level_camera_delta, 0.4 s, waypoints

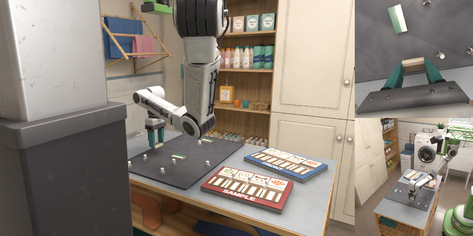R -104 407 1168, 0 100 1, -58 1 -82, 55. Base. Camera 472, 0 24 97, 100 2 0

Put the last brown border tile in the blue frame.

R637498454499467500495 B500500500
